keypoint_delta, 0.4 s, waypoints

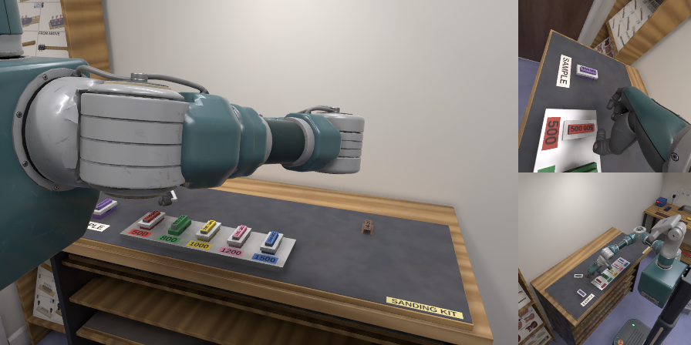R -238 393 824, 0 100 0, -66 0 75, 26, tips 16 18 107, 16 76 107, 6 43 74, -10 40 64, -22 40 58. Base. Camera 456, 0 36 93, 100 -1 0

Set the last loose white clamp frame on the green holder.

R500499535478499494523499506t500499500i500500501m500500499r500500500l501499502 B500501500
